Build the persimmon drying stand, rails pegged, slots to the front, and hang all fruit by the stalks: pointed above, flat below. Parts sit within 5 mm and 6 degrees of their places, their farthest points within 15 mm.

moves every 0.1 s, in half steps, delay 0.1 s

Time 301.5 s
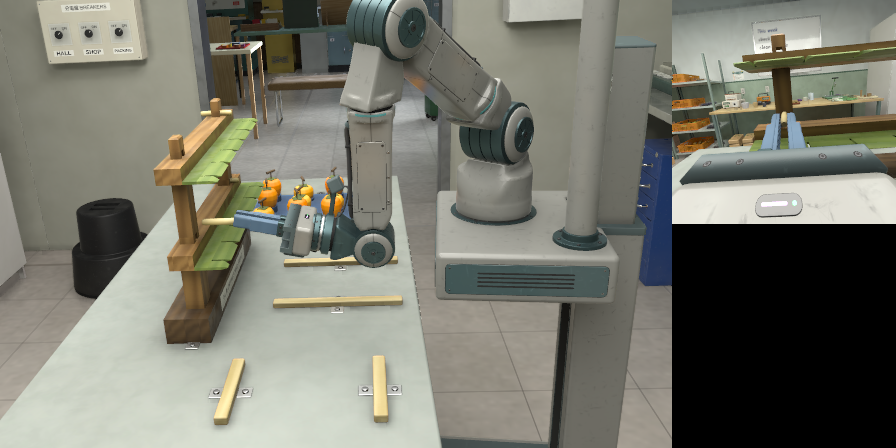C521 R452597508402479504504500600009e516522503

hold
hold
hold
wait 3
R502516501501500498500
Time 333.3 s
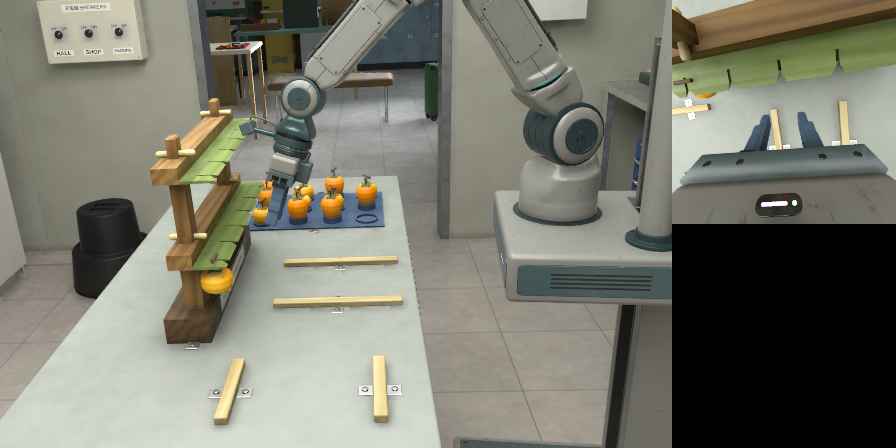C521 R465611539473596491509512599039e549497543

R549502606496498486500
R547502609499496489500
R545500608501494493500
R544500607503492497500
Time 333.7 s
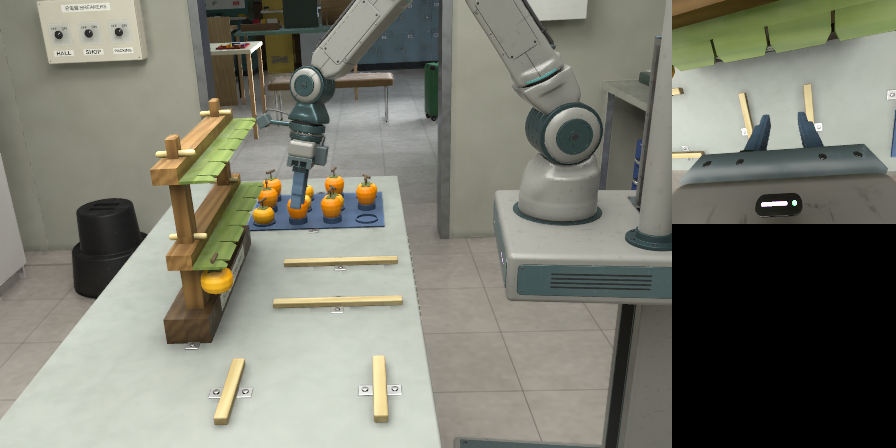C521 R475611561483598487508514599039e550495554

R542498608504492501500
R541498610505490504500
R538498610505490507500
R538498610506490508500
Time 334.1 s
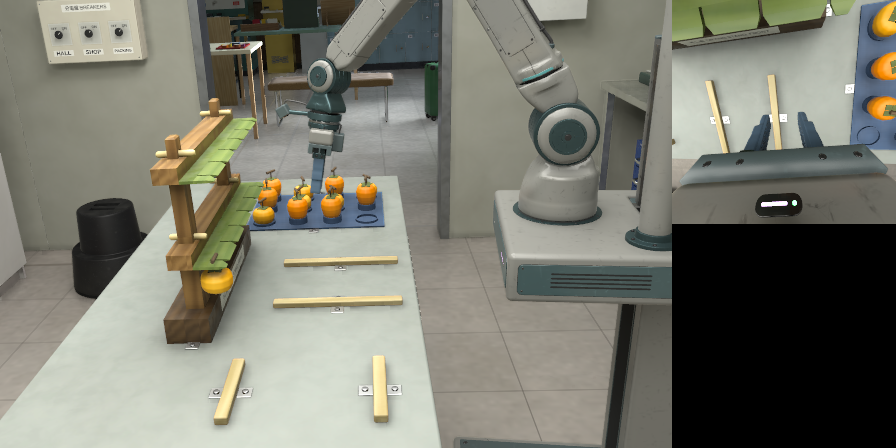C521 R483611580484598488503512599039e554494564

R538498610505488509500
R540500609504488511500
R540504609504488511500
R540506609504486514500
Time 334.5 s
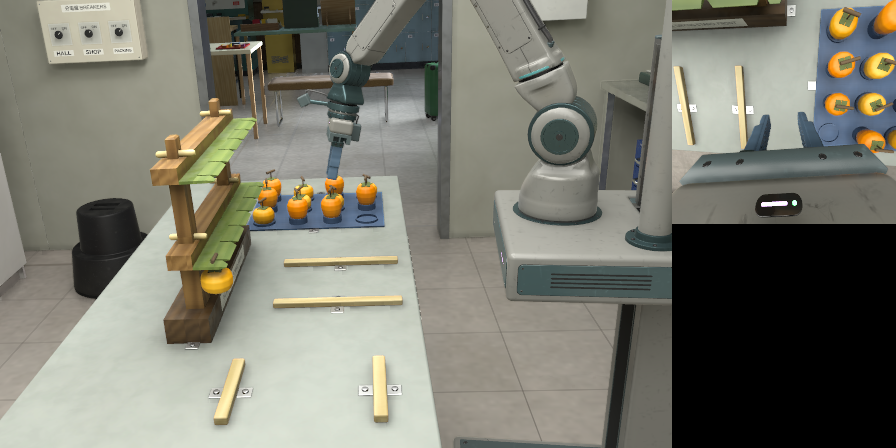C521 R491611605477597490493509599039e558494575

R536510606503486515500e518514562
R537512609502484517503e518520569
R536516606500484518500
R535520605499482520500
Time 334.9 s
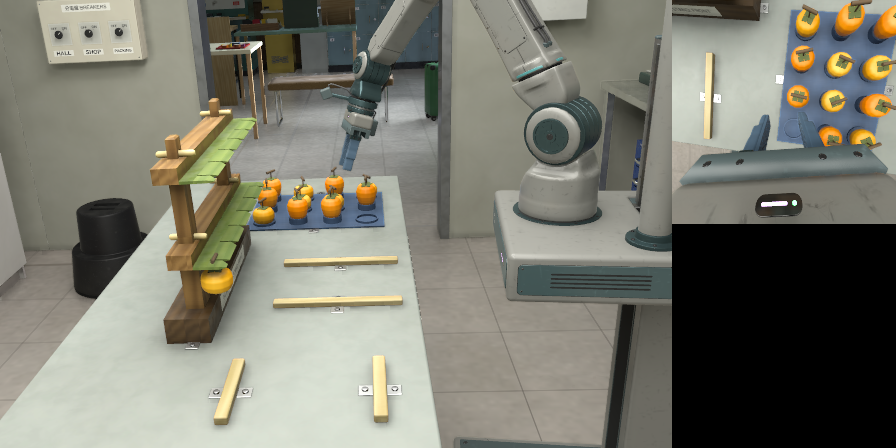C521 R499612627468594488482506598042e562496588

R536524603498482522500
R533526603496480523500
R533528601496480523500
R533532598495480525500
